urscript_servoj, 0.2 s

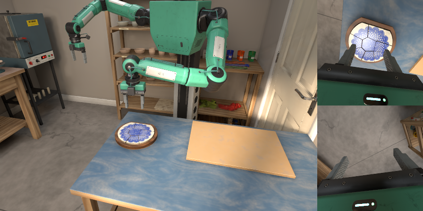R joints 5 104 -24 110 97 -67 15, 421 -573 240, 0 0 -100, 0 100 0, 110. L joints 56 20 -63 91 57 -102 86, 593 66 152, 0 0 -100, -44 90 0, 68. Torso joints 801. Base. Camera 1214 635 611, -72 -50 -48, -56 83 -1
servoj([0.0794, 1.8135, -0.4202, 1.9181, 1.6965, -1.1751, 0.2616]) # right
rq_move(0) # right
servoj([0.9693, 0.3550, -1.0922, 1.5919, 1.0012, -1.7849, 1.4942]) # left
rq_move(98) # left
set_torso([0.801])
set_base([0.000, 0.000, 0.0000])

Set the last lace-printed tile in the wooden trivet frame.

halt
